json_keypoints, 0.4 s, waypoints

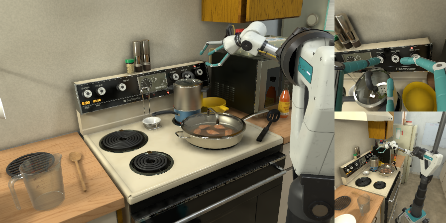R 330 -799 332, 74 -51 -44, -66 -44 -61, 51, tips 0 -32 199, 27 16 199, -28 16 200. Base. Camera 201 616 601, 22 -90 -37, -97 -22 -4
{"arm": {"points": [240.8, -738.0, 383.8, 353.6, -782.9, 353.2, 306.6, -814.6, 309.9], "thumb": [0.0, -32.1, 199.4], "index": [27.4, 16.0, 199.1], "middle": [-28.1, 16.2, 199.5]}, "base": [0.0, 0.0, 0.000]}

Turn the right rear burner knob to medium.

{"done": true}
